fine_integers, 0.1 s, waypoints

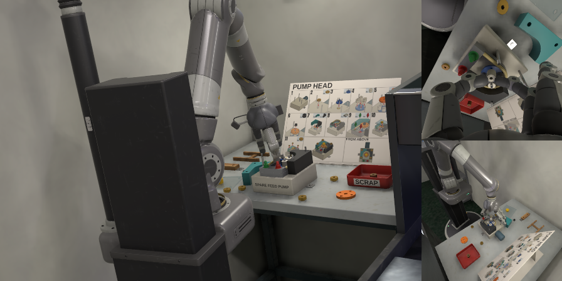R 558 1 105, 8 -15 -99, 87 49 0, 12, tips 0 -19 158, 30 106 172, 0 16 160, -30 111 168. Camera -987 -661 597, 84 48 -24, 46 -87 -16
55807,67,10505,15071,25838,-1290,1175,0,-1934,15808,3034,10577,17176,0,1571,15990,-3034,11114,16807

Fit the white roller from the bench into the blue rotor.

55788,67,8858,15058,25840,-1285,0,0,-1520,15535,3034,10602,17187,0,772,15591,-3034,11102,16816
